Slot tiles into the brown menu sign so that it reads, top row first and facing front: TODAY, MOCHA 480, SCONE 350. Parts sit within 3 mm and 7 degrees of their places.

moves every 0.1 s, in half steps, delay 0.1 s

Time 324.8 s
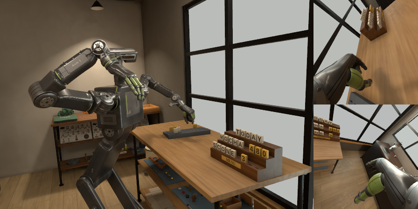C509 R465525478500600500592500461096t515488623i521606624m504606625r487607622l472604602e380517478 L554603683516599507426507567019t514477625i515429625m506457574r490459566l478461560e470519720

L472504573502518499500e445544506
L469506588503520498500e452548503
L459512618503526498500
L454516635503532498500
L456516631503532498500
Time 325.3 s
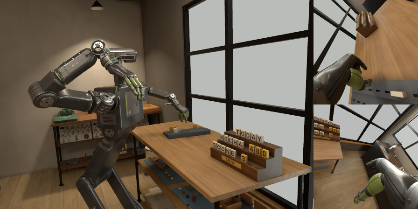C509 R465525478500600500592500461096t515488623i521606624m504606625r487607622l472604602e380517478 L544605710519598504441508581019t514477625i515429625m506457574r490459566l478461560e455533722

L460518617503530498500
L466520601505528496500
L474522585505526496500
L480524567504524499500
L486526551504522499500
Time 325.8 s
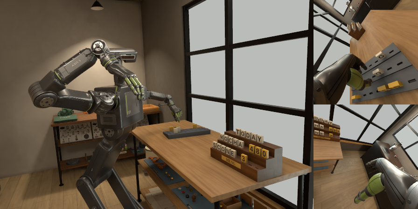C509 R465525479500600500592500461096t515488623i521606624m504606625r487607622l472604602e380517478 L535611739524597500465509593019t514477625i515429625m506457574r490459566l478461560e459544722

L490526537504518499500
L492526526504514499500
L495526516503508500500e525528494
Re496494505 L499522508503504500500e518528494
hold
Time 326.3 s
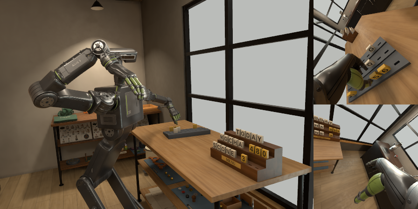C509 R465525479500600500592500461096t515488623i521606624m504606625r487607622l472604602e380517478 L532619747526597499478507597019t514477625i515429625m506457574r490459566l478461560e471550721

hold
hold
L500498497500500500500
hold
L500504497t500494500i500506500
L502518493e500518497
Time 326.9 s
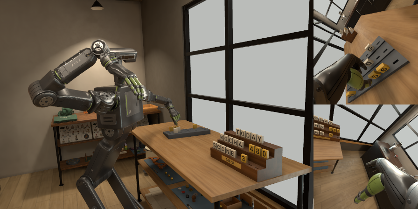C509 R465525479500600500592500461096t515488623i521606624m504606625r487607622l472604602e379517478 L532620748526597499478507597019t514477625i515429625m506457574r490459566l478461560e472552721

L504526492t500494500i500506500e500530493
L504526495t501495500i501506500e507532492
L500522497t501495500i501506500e508524494
L500512497t500495500i501506500e502516496
L500504497t500495500i501506500e502514499
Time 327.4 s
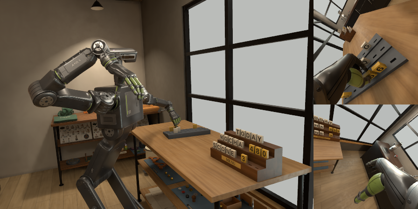C509 R465525479500600500592500461096t515488623i521606624m504606625r487607622l472604602e379517478 L532627747525597499478507597005t515468625i516439626m506457574r490459566l478461560e473558720

Lt500495500i501506500e499506498
Lt500497499i500503499
Lt501492497i501508497m500500499r500500498l501500499
L502500499t501486495i502513495m500500497r500500497l501500497
Lt501485494i502514494
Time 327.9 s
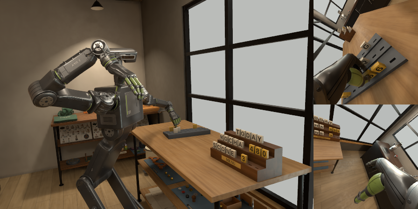C509 R465525479500600500592500461096t515488623i521606624m504606625r487607622l472604602e379517479 L532627747526597499478507597001t515465625i516442626m506457574r490459565l479461559e473560719

Lt501485495i502515495m500500497r500500497l501500497
Lm500500497r500500497l501500497
Lt502485495m500500497
L504498495m500500497r500500497l500500498
hold
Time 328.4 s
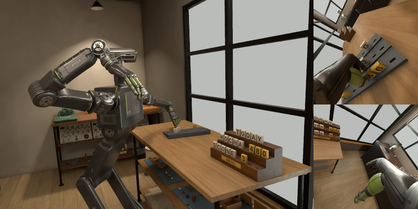C509 R465525479500600500592500461096t515488623i521606624m504606625r487607622l472604602e379517479 L532627747526597499478507597000t515465624i516443626m506457569r490460561l479461555e473560719

L502498496m500500497r500499497l500500498
hold
Li503514494m500500497r500499498l500499498
hold
L500488497
L502470499m500499498r500499499l500499499
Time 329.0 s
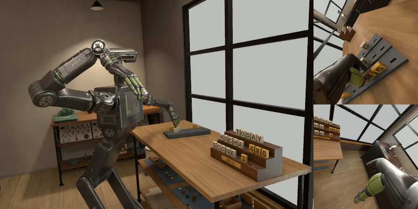C509 R465525479500600500592500461096t515488623i521606624m504606625r487607622l472604602e379517479 L532627746526597499478507597000t515465624i517443626m507456564r490459557l479460552e472560719

L502450496500494500500
L504432489500484500500
L514424475501474502500i501514495m500499500r499499499l500499500
L528424457501468502500
L542432439500462500500
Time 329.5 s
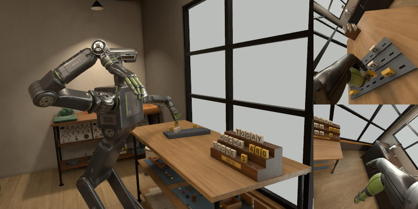C509 R465525479500600500592500461096t515488623i521606624m504606625r487607622l472604602e379517479 L534613744525597502467506594000t515465624i517443625m507455563r490458556l478459551e462554721

L552440423499458498500e456490498
L558450414498458501500e468488497
L560460413498460501500e486478501
L556468418499464498500
L547478430500468500500
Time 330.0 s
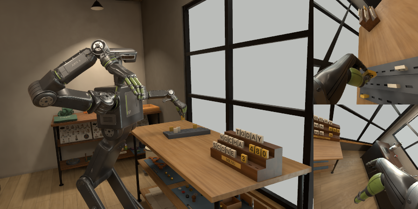C509 R465525479500600500592500461096t515488623i521606624m504606625r487607622l472604602e379517478 L547598724522597512434505575001t515465624i516443626m507455563r489457556l478458551e452549721

L535486446500478500500
L520496467499488498500
L511500484
hold
hold
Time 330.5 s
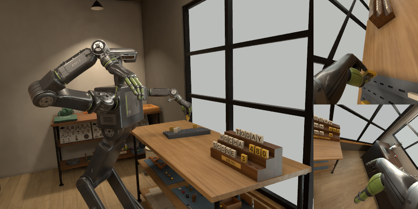C509 R465525478500600500592500461096t515488623i521606624m504606625r487607622l472604602e379517478 L555595712520597515422506563001t515465624i516443626m507455563r489457556l478458551e454543722

hold
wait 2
B500500499
B501499491
B504498478
B506497464
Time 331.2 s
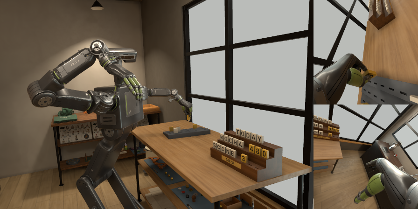C509 R463525478500600500591500460096t515488623i521606624m504606625r487607622l472604602e378517479 L558595710520597514424507564001t515465624i516443626m507455563r489457556l478458551e456543721

B507495452
B509494441
B510493434
B511493429
B511493428
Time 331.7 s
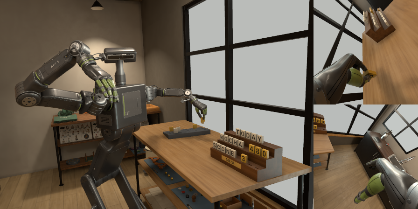C509 R440525469500600500581500441096t515488623i521606624m504606625r487607622l472604602e359517487 L582595676523597510439506579001t515465624i516443626m507455563r489457556l478458551e482543710

B510493430
B510493436
B509494444
B507496454
B505497466
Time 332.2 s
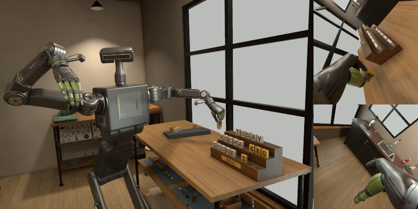C509 R412525466500600500564500423096t515488623i521606624m504606625r487607622l472604602e337517504 L600595631525597504460506591001t515465624i516443626m507455563r489457556l478458551e513543689

B503498481
hold
hold
L501498492500488500500 B500500500
L502496479500474500500
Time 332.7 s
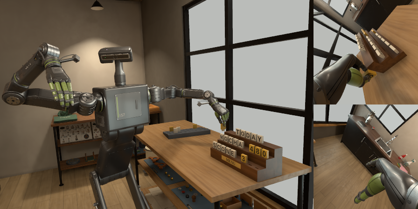C509 R406525466500600500560500420096t515488623i521606624m504606625r487607622l472604602e332517509 L602595622525597503463506593001t515465624i516443626m507455563r489457556l478458551e520543682

L502478459500468500500
L504460442500466500500
L507460420501462502500t503485495e550486477
L508466401501460502500e571502462
L511472382500456500500
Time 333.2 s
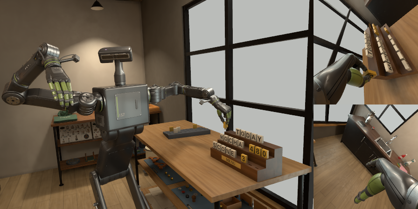C509 R406525466500600500560500420096t515488623i521606624m504606625r487607622l472604602e332517509 L603588607522597511436506576001t515465624i516443626m507455563r489457556l478458551e526537679

L513482368500452500500
L513488358500450497500
L514496355500448497500
L512504356500448500500
L510512357500450500500
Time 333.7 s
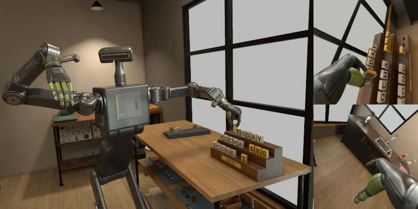C509 R406525466500600500560500420096t515488623i521606624m504606625r487607622l472604602e332517509 L606585570515597519409506540001t515465624i516443626m507455563r489457556l478458551e556538651

L510522363502450499500e553510318
L508528371502452499500e527512320
L508534391500454497500e506514341
L505544414499456498500
L504552439499460498500
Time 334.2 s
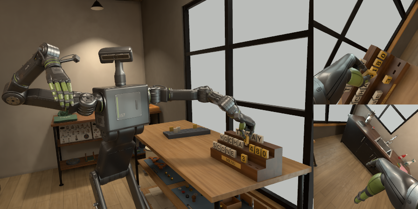C509 R406525465500600501560501420096t515488623i521606624m504606625r487607622l472604602e332517509 L608593535505597524400506495001t516465624i516443626m507455563r489457556l478458551e568541603

L506560461499464498500
L504562479499468498500
L503558490499474498500
L502546499499484498500
L501532502500492500500
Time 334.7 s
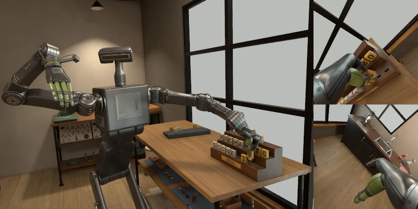C509 R406525466500600501560500420096t515488623i521606624m504606625r487607622l472604602e332517509 L608609526498597524406506465001t516465624i516443626m507455563r489457556l478458551e562550580

L500516503
hold
hold
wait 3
L499500506
hold
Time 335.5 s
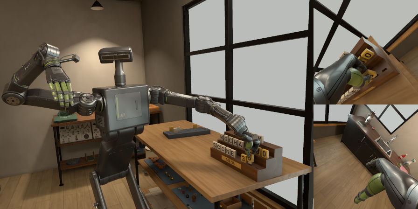C509 R406525466500600501560501420096t515488623i521606624m504606625r487607622l472604602e332517509 L608613526497597524407506463001t516465624i516443626m507455563r489457556l478458551e560553578

L501498504
hold
hold
L498500501500500497500
L498504501501500494500
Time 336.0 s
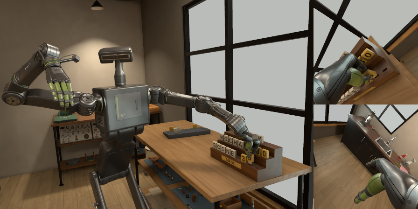C509 R406525466500600501560501420096t515488623i521606624m504606625r487607622l472604602e332517509 L608613527497597524407506463001t516465624i516443626m507455563r489457556l478458551e561553578

L496508501501500494500
L498510501
L500510503500500497500
L500508503
L498508501
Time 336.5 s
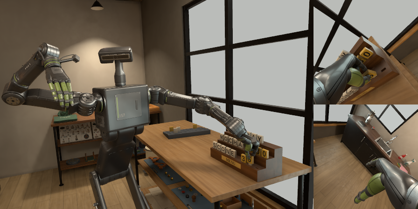C509 R406525466500600501560501420096t515488623i521606624m504606625r487607622l472604602e332517509 L608615527501597524408510463001t516465624i516443626m507455563r489457556l478458551e560554578

L501510502
L500508503
L500502503
Lt501485495
hold
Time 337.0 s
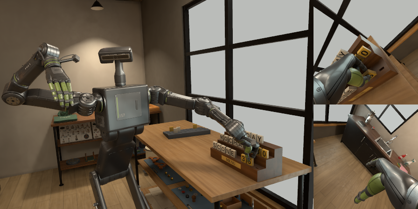C509 R406525466500600501560501420096t515488623i521606624m504606625r487607622l472604602e332517509 L608618527501597525408511463001t516465624i516443626m507455563r489457556l478458551e560555577

hold
L500498503500502500500t501492498i501509497
Lt500499500i500501500
L500498503498502501500t500502500i500498500
Lt500504500i499496500
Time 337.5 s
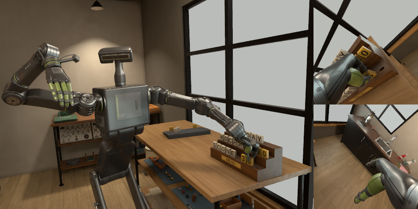C509 R406525466500600501560501420096t515488623i521606624m504606625r487607622l472604602e332517509 L608617527501597525407511464002t515466625i516443626m507455563r489457556l478458551e560555577

Li500496500
hold
Lt500504500i499495500m500502503r500502504l501502502
L498488501500498500500t500508500i499491500m500501504r500501504l500501503
L498474501502500499500m500501507r500502507l501502506
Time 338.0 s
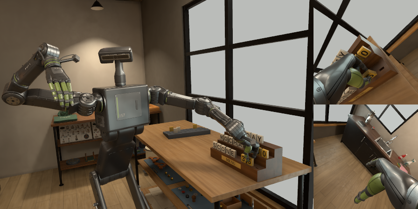C509 R406525466500600501560500420096t515488623i521606624m504606625r487607622l472604602e332517509 L608617527501597524407510465009t515470625i516437626m507455563r490458557l478459551e560555578

L500462503500512500500m500500504l501501504
L503448510501526502500r500500504l500500502e521468542
L510416527501542502500m500500502r500500502l500500502e532450576
L518392544500558503500r500500502e535438614
L531394572500572503500m500500502
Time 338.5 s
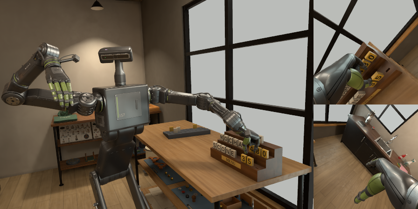C509 R406525465500600501560501420096t515488623i521606624m504606625r487607622l472604602e332517509 L609604528506597524402510483019t515477625i515429626m507456570r490459564l478460557e565548588

L538410594500578503500m500500502r500500501l501500501
L546430608500580503500m499500502l501500501
L551450614501582504500m499500502
L548470607500574503500m500500502
L541484592498562501500
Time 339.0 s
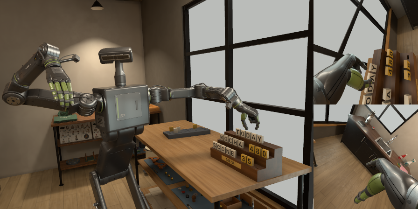C509 R406525466500600501560500420096t515488623i521606624m504606625r487607622l472604602e332517509 L621582553519597516416508553019t515477625i515429626m506457573r490460566l479461559e565539631

L538492584500556500500
L537502582500554500500
L536512581500552500500
L537518580500550500500
L534534575500552500500
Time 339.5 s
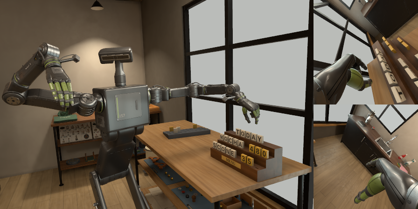C509 R406525466500600501560500420096t515488623i521606624m504606625r487607622l472604602e332517509 L632581576524597504456507589019t515477625i515429626m507457574r490460566l479461559e557539649

L530554570500552500500
L523576550500540500500
L514592529500522497500e519514468
L505570514500508497500
L501526504
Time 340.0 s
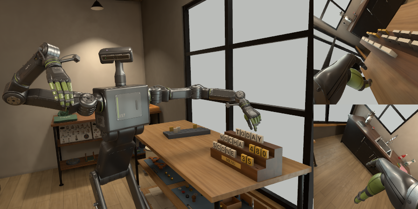C509 R406525466500600500560500420096t515488623i521606624m504606625r487607622l472604602e332517509 L639599592524597495492507599019t515477625i515429626m507457574r490460566l479461559e560541643

hold
hold
hold
hold
hold
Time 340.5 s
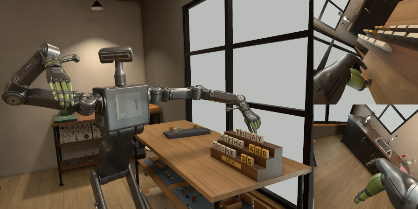C509 R406525466500600500560500420096t515488623i521606624m504606625r487607622l472604602e332517509 L640603593524597495493507599019t515477625i515429626m507457574r490460566l479461559e560542643

L498498497
hold
hold
hold
B497501502
B490505506
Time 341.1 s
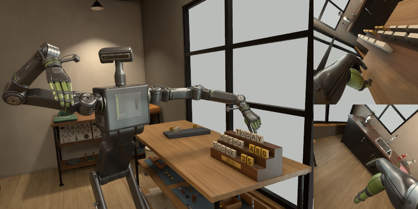C509 R406525466500600500560500420096t515488623i521606624m504606625r487607622l472604602e332517509 L640603593524597495492507599019t515477625i515429626m507457574r490460566l479461559e560542643

B481509511
B471512516
B463516522
B456519526
B450521529
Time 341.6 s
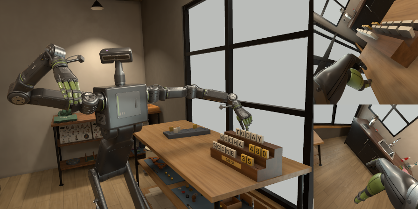C509 R410525480500600501565500424096t515488623i521606624m504606625r487607622l472604602e333517517 L635603620525597497486507599019t515477625i515429626m507457574r490460566l479461559e554542662

B445523532
B442525534
B439526535
B438525536
B439525536
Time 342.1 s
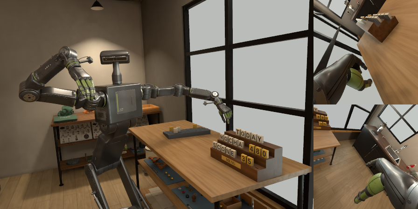C509 R414525510500600500574501433096t515488623i521606624m504606625r487607622l472604602e333517537 L620603678525597500474507596019t515477625i515429626m507457574r490460566l479461559e535542708

B442524534
B446523532
B451521529
B457519525
B464516521
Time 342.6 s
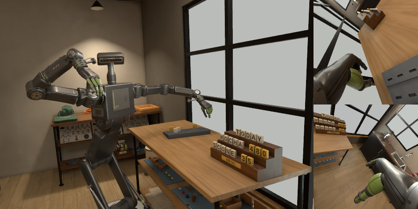C509 R414525540500600500582500442096t515488623i521606624m504606625r487607622l472604602e331517556 L597603732525597503462507592019t515477625i515429626m507457574r490460566l479461559e509542752

B472512517
B480508511
B490504506
hold
hold
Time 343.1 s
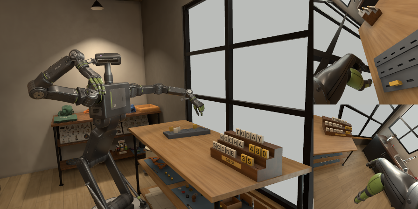C509 R413525551500600500584500446096t515488623i521606624m504606625r487607622l472604602e329517564 L587603751525597504458507590019t515477625i515429626m507457574r490460566l479461559e496542770

hold
hold
hold
hold
hold
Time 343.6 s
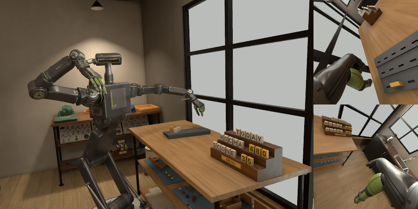C509 R414525550500600500584500446096t515488623i521606624m504606625r487607622l472604602e329517564 L588603750525597504458507590019t515477625i515429626m507457574r490460566l479461559e496542769

hold
hold
L492498503500508500500
L483498508500516500500
L471504514500518500500
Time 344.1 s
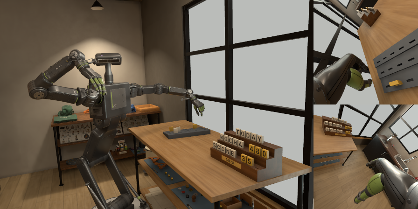C509 R414525550500600500584500446096t515488623i521606624m504606625r487607622l472604602e329517564 L586603751525597503462507592019t515477625i515429626m507457574r490460566l479461559e496542769

L460516520500520500500
L457550522500518500500
L460578517500516500500
L474568512500510500500
L488540507500504500500
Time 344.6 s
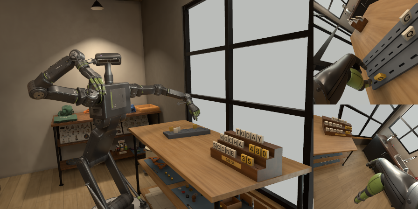C509 R414525550500600500584500446096t515488623i521606624m504606625r487607622l472604602e329517564 L577616756525597499477507597019t515477625i515429626m507457574r490460566l479461559e494544771

L494516502
hold
hold
hold
L499512498t500494500i500508500
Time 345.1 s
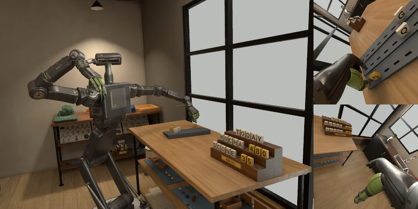C509 R414525550500600500584500446096t515488623i521606624m504606625r487607622l472604602e329517564 L576620757525597499478507597019t515477625i515429626m507457574r490460566l479461559e494546770

L499528498502502499500
L499532498i500508500
L499526498t500495500i501508500
L499514498t500496500i501508500
L499504498t500495500i501508499e497512500
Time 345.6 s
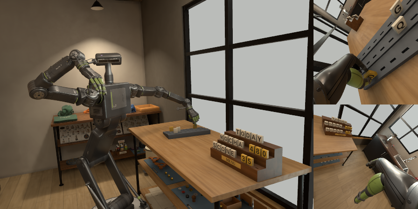C509 R414525550500600500584500446096t515488623i521606624m504606625r487607622l472604602e329517564 L576627757525597499479506598007t515470625i515440626m507457574r490460566l479461559e496549768

Lt500495500i501508499
L498500501t500498499i500504499
Lt501493498i501508497m500500499r500500499
Lt501488496i502513495m500500497r500500497l500500497
Lt502485495i503515494
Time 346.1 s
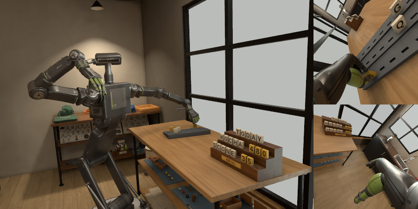C509 R414525550500600500584500446096t515488623i521606624m504606625r487607622l472604602e329517564 L576627757525597499479506598002t515468625i516445626m507457574r490460565l479461559e496551768

Lt502485495m500500497r500500497
Lt502485495i503515494m500500497r500500497l501499498
Li502516494m500500497l501499498
Lm500500497r500500497l501499498
L497498502m500500497r500499497l500500498
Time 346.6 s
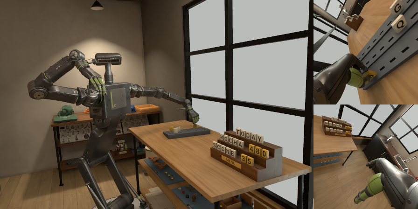C509 R414525550500600500584500446096t515488623i521606624m504606625r487607622l472604602e329517564 L576627756525597499479507598001t515467624i517445626m507457569r490460561l479460555e496551768

hold
Lm500500497r500499497l500500498
hold
hold
L499482498m500499498r500499499l500499499
L499464498500496500500
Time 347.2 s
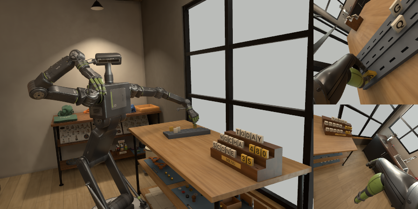C509 R414525550500600500584500446096t515488623i521606624m504606625r487607622l472604602e329517564 L576627757525597499479507598001t515467624i516445626m507456564r490459557l478459552e496551768

L504440495499486498500
L512428486500474500500
L530432470500464500500
L548446454498458501500
L569458438498454501500
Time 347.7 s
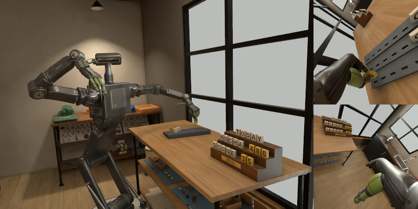C509 R413525550500600500584500446096t515488623i521606624m504606625r487607622l472604602e329517564 L579613754525597504462506592002t515467624i516445626m507455563r490458556l478459551e490542774

L582466426500454500500
L579474428500458500500
L568482441499464498500
L546492461500476497500
L523498478502490499500
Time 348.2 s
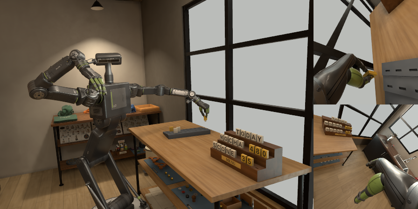C509 R414525550500600500584501446096t515488623i521606624m504606625r487607622l472604602e329517564 L599604737521597512429507570002t515467624i516445626m507455563r490458556l478459551e500546764

L507502492
hold
hold
hold
L497498500500498500500 B501500500
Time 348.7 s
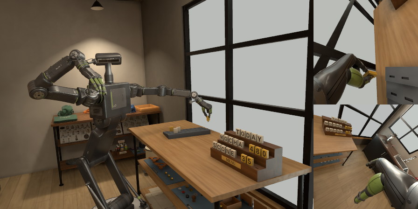C509 R414525550500600500584500446096t515488623i521606624m504606625r487607622l472604602e329517564 L602605734521597513426507567002t515467624i516445626m507455563r490458556l478459551e503547761

B506496497
B517490491
L501496494 B529483484
B538477479
B545472475
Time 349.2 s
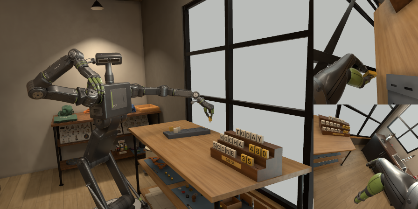C509 R413524544500600499583500444096t515488623i521606624m504606625r487607622l472604602e330517559 L606604723522597512427508568002t515467624i516445626m507455563r490458556l478459551e509546751

B550469473
B551468472
B549469473
B544473475
B537478480
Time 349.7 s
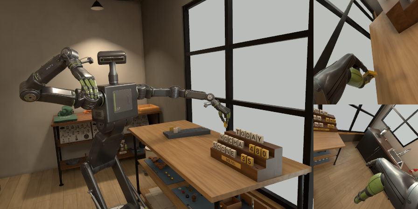C509 R414525512500600501577501436096t515488623i521606624m504606625r487607622l472604602e331517538 L624605671522597511434507575002t515467624i516445626m507455563r490458556l478459551e529546711

B527484485
B515490491
B507496496
B509497496
B519493491
